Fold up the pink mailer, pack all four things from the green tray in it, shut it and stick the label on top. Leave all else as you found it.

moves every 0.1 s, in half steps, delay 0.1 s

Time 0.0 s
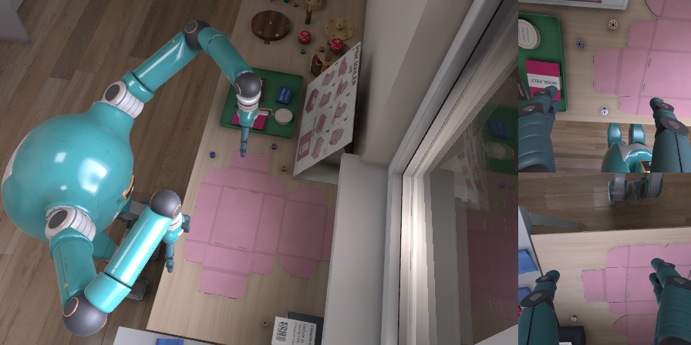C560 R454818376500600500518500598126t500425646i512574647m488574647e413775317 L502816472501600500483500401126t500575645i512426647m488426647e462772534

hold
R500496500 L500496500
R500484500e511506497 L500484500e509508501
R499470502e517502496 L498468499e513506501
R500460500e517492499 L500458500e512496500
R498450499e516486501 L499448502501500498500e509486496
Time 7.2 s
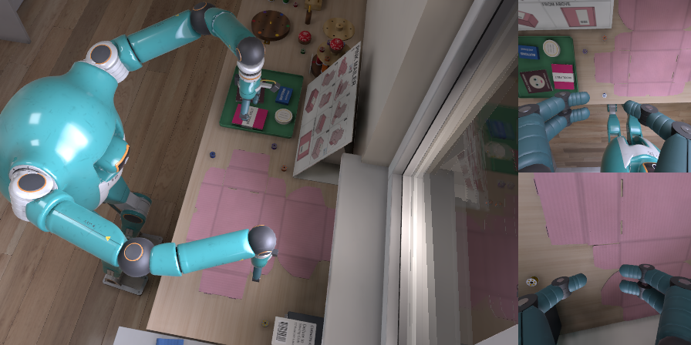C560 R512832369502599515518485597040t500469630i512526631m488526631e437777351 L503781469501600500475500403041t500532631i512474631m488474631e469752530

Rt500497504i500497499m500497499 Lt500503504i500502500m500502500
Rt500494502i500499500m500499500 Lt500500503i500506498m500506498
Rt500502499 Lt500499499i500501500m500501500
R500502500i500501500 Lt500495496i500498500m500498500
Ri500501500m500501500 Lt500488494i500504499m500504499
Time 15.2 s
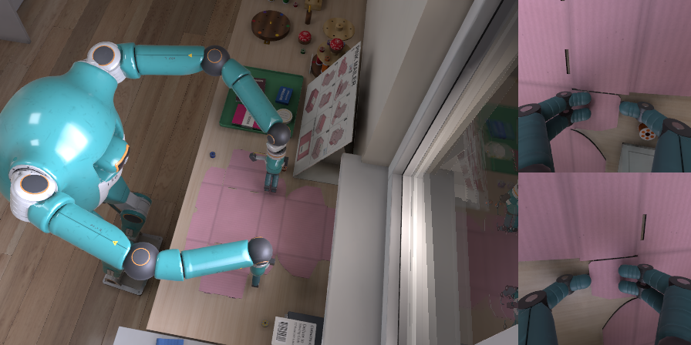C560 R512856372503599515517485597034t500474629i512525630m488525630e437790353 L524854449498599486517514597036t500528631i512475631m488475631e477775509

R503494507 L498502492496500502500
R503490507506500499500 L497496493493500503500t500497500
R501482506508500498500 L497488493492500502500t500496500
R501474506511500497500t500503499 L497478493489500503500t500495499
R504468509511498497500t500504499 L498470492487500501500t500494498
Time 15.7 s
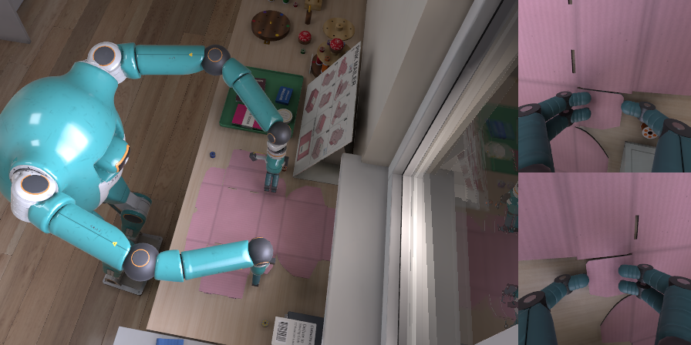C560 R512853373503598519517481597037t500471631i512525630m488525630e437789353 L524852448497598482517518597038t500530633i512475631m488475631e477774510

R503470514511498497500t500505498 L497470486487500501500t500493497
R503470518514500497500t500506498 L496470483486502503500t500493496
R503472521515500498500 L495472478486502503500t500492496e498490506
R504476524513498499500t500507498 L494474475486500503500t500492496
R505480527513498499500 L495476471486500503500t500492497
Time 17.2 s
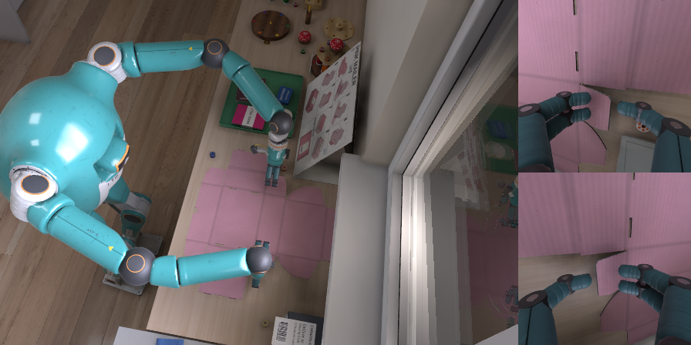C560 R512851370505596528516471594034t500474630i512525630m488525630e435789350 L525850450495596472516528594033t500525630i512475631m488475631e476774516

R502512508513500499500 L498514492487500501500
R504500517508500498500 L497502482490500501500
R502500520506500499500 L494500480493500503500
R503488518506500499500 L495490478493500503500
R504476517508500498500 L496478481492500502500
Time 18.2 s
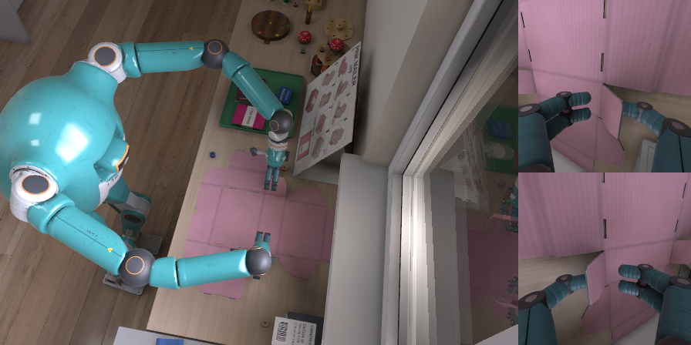C560 R513847378507591541515458589035t500473630i512525630m488525630e435790349 L523845442492591459515542590034t500526630i512475631m488475631e476776517

Rt500501500
R501498503i500496500m500496500 L499500497i500504500m500504500
R503494514i500495500m500495500 L497494486t500497499i500502500m500502500
R507488526i500498500m500498500 L495488471t500493497i500505498m500505498
R508488536t500504498i500500499m500499499 L492486460500502500500t500489495i500507497m500507497e503490473
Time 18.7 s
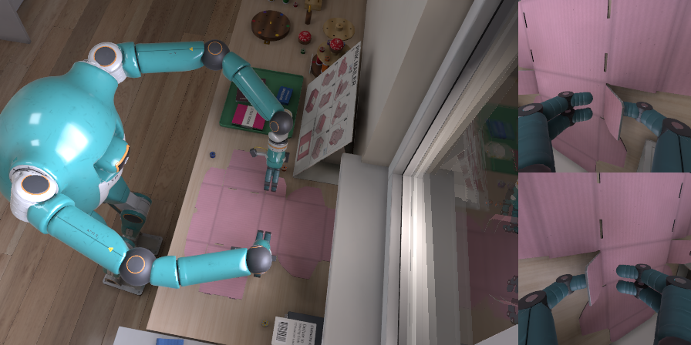C560 R514846380507591542516458589031t500474630i512522630m488522630e435790350 L523844440492591459515542590031t500525629i512477630m488477630e476776517

R507492542t500508497i500497498m500497498 L492492457t500489495i500508496m500508496e503492469
R506502546504500500500t500511495i500494497m500494497 L491502454496500500500t500491497i500506498m500506498e501502472
R509508546508500498500t500509497 L491508454490500501500t500495499
R508518540511502497500i500495499m500496499 L493518462489500503500t500507505i500495504m500495504
R504526531513502499500t500501501i500499501m500499501 L493528470489500503500t500510506
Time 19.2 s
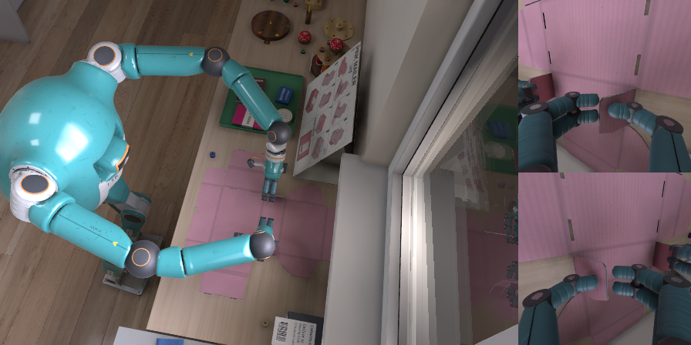C560 R516845392508589545515454588016t500484626i512517628m488517628e437790355 L520844428492589455516546587011t500513625i512485627m488485627e476776509

R503524521513500499500t500494504i500504503m500504503 L497526479489498503500t500511506
R503522514509500496500t500492506m500504503 L497522486489500503500t500508504
R501518506507500497500t500491505 L499516494492500502500t500505502
R500512500506500499500 L500512500494500501500t500503501
Rt500496502 Lt500501500
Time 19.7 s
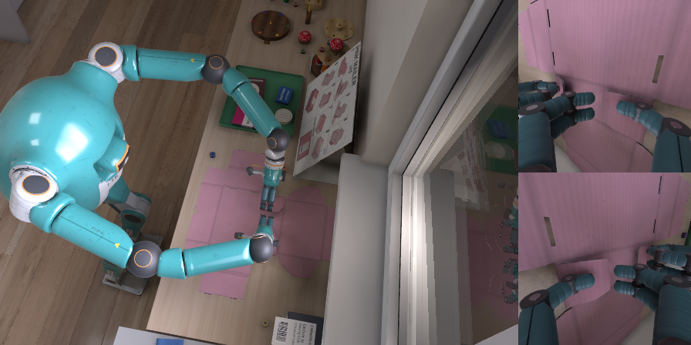C560 R517851396510584553514446583025t500478630i512520630m488520631e437796357 L520849424490584447515554583027t500524631i512480631m488480631e476783508

hold
Rt500498501 Lt500501501
Rt500499500 Lt500500501
hold
Rt500500499
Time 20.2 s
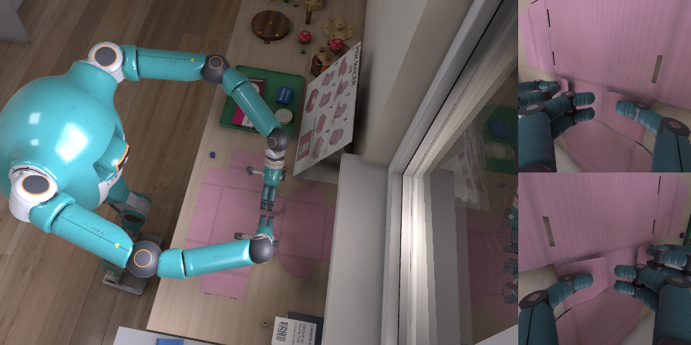C560 R517851397510584554514445583026t500477631i512520630m488520631e437796357 L520849424490584447515554583025t500522630i512480631m488480631e476783508

Lt500501500
Lt500501500
Rt500501500 Lt500501500
Lt500500501
R501494498497500501500t500495501i500505500m500505500 L500498500500500500500t500506501i500495500m500495500
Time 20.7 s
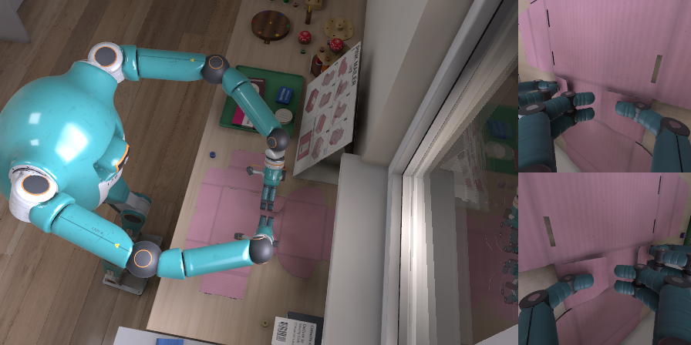C560 R517851396510584554514446583025t500478630i512520630m488520631e437796357 L520849424490584447515554583025t500522629i512480631m488480631e476783508

R499474497492500502500t500493501 L502480501506500499500
R499450487483500504500t500493501 L504452512517500496500t500507501
R494428468472500506500t500495500 L506426532528500494500t500504500e503426495
R487426449466500505500t500500499m500501500 L506426551532502494500t500500499e498418499
R478448441471500505500t500502499e493446474 L500448564531502496500t500498499e495438511
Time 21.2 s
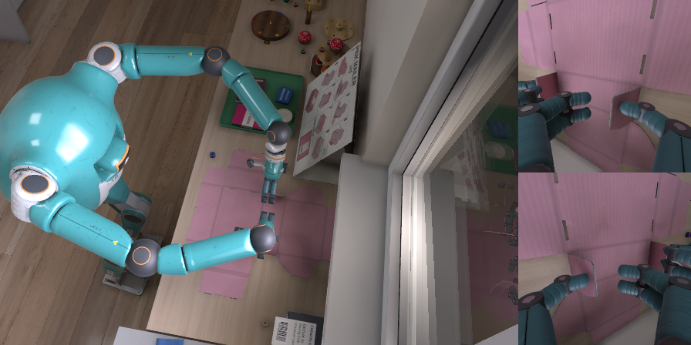C560 R515837389507593537516463591037t500471630i512525630m488525631e438785354 L521836431493593463516538591037t500529630i512475631m488475631e476770508

R463472434476500504500 L492470573525500497500e492456535
R445496430483498504500t500502500 L476494584518500497500e489468562
R429512429488500504500 L462510590514500497500t500499500e485478580
R423516430489500503500 L458514589511500497500e480480580
R423522430491500504500 L458520589510500499500e477482573
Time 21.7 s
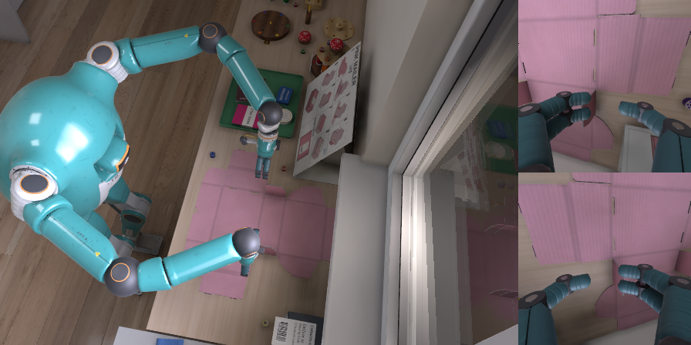C560 R499836371504598521517478596034t500474629i512525630m488525631e426781336 L514835454497598479517521596034t500526630i512475631m488475631e473761525

R428524431492500502500 L461524589509500501500
R436538433493500503500 L467536583507502500500
R451554439494500501500 L479552574
R472562451 L490562557504500500500
R487560468 L498560537
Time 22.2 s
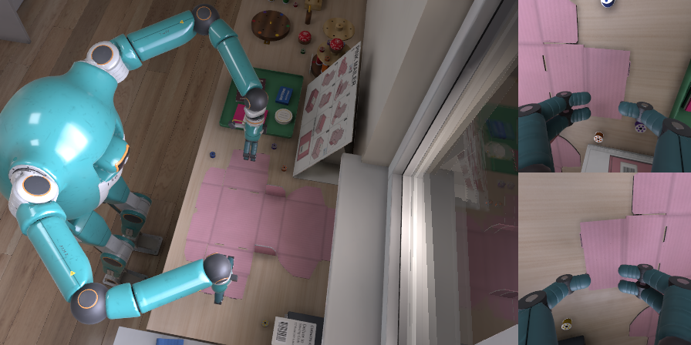C560 R485846355504599516517484597034t500474629i512525630m488525631e413783325 L507844473497599484518516597034t500526630i512475631m488475631e468761539

R496550481 L503550518
R498542492 L502542508e505516496
R501530498 L501528503e504508493
L500514500
hold
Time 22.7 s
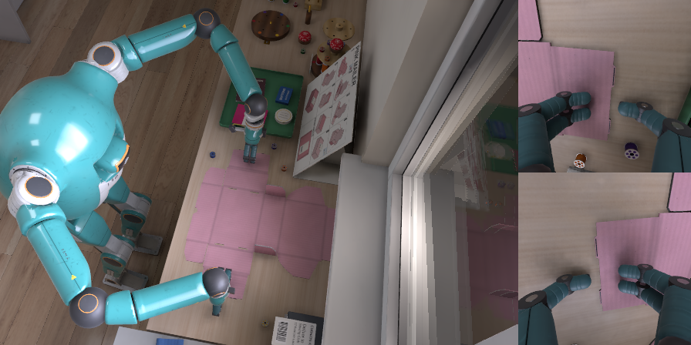C560 R484856351503599516517484597034t500474629i512525630m488525631e411788324 L507855477497599485517515597034t500526629i512475631m488475631e468766540

hold
hold
R497502508 L498502496t500501502
R497502512t500499502 L495500492
R499502516 L493502489
R501502517 L493502484t500501502
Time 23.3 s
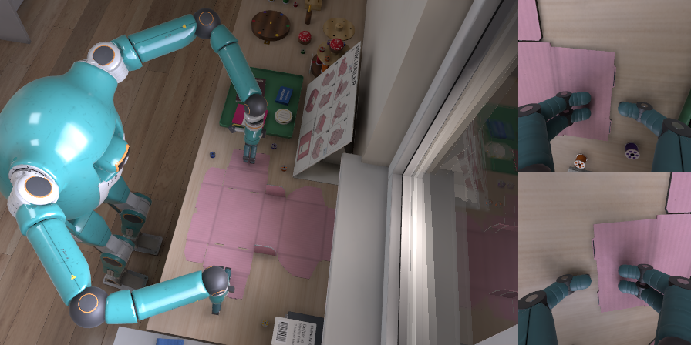C560 R483856353503599515517484597034t500474629i512525630m488525631e411788324 L506855477497599486517515597034t500526629i512475631m488475631e468766539

R503502518 L496502483
R501502517 L498502485
R503500511502500501500 L497500489497500501500
R500496507 L498496492
R501488506504500500500 L499490494494500501500
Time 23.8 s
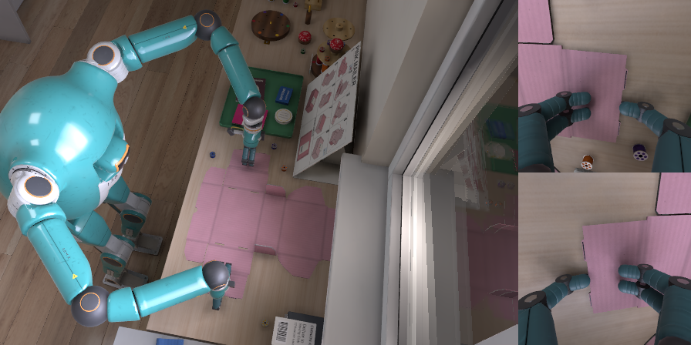C560 R484856355503599515517485597035t500473630i512525630m488525631e412788325 L506854474498599486517515597036t500528630i512475631m488475631e469766538

R501480506508500498500 L500482496492500502500t500498500
R501472506511500497500e497484493 L500474493489500503500t500497499
R501468510513498499500t500503499 L498468492489500503500t500496499
R503466514513498499500t500504498 L497466486487500501500t500495498
R504466517514500497500t500506498 L497466482487500501500t500494497e492484509
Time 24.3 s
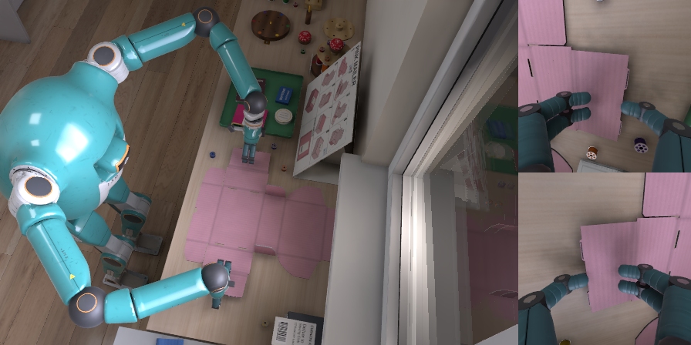C560 R484851356504598522517478596038t500470632i512525630m488525631e411786323 L505850473496598479517521596038t500530632i512475631m488475631e467765541

R503470521514500497500t500507497 L498470477486500503500
R503472525514500497500t500508497 L497470475486500503500t500492497
R505476529513498499500 L494474472486500503500
R506476520511500497500t500500499 L497478479489500503500t500500499
R503484514t500498501 L499486487t500503501
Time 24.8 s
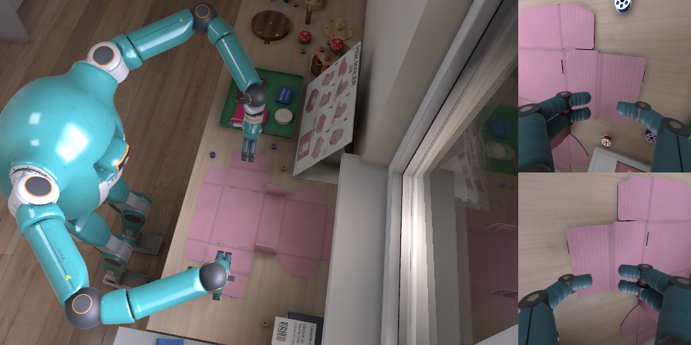C560 R485843361506594532516467593031t500477629i512525630m488525631e410784323 L505841468494595468516533593031t500523629i512475631m488475631e466763543

R500498500t500497501 L499496497t500503501
R497508482494500501500 L504508517506500499500
R494518465486500503500 L506520535511500497500
R492530460483500504500 L507530542515500498500
R494534465486500503500 L505534536515500498500
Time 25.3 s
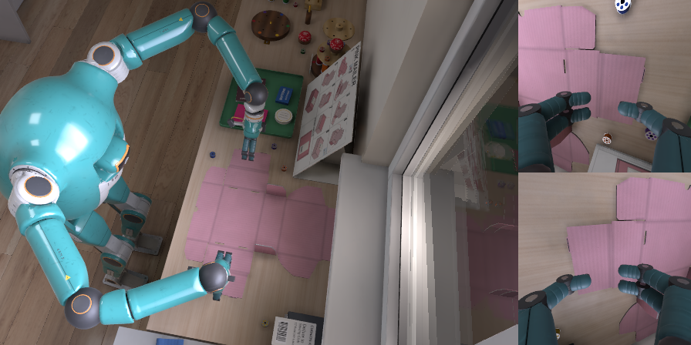C560 R484844358505596529517470594034t500474629i512525630m488525631e409784322 L505842471495595471517530594034t500526629i512475631m488475631e465763544

R497524479492500502500 L503524521511500497500
hold
hold
hold
R498510496492500502500 L502510508506502499500
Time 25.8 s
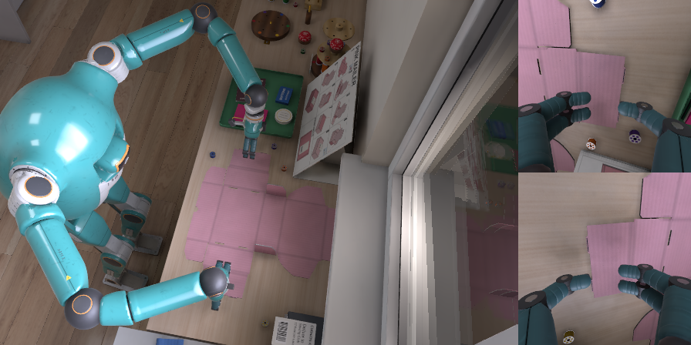C560 R483848354504597524517475595034t500474629i512525630m488525631e409785322 L506846475496597477517523596034t500526629i512475631m488475631e466764544

R496520491486500503500 L505520515513502499500
R498530492487500501500 L505528515513500499500
R499534494493502500500 L504532509508500498500e507506488
R498534496 L501534506e506508490
R500526500 L500526500
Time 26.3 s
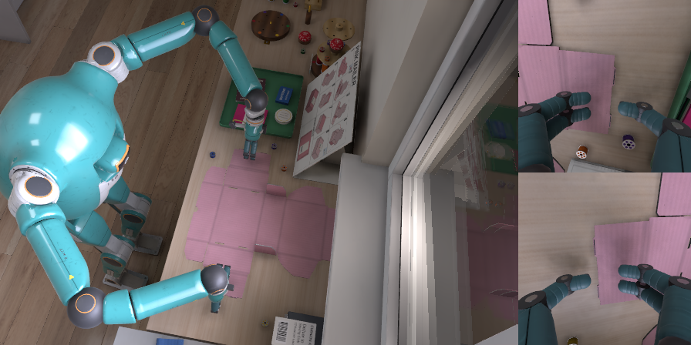C560 R483854352503599516518484597034t500474629i512525630m488525631e410786323 L507852478497599485518516597034t500526629i512475631m488475631e467765542

R501512506 L499514497
R501504513 L497504489
R502504515 L496504483
R504504517 L497504482t500501501
R504502517t500500501 L497504482
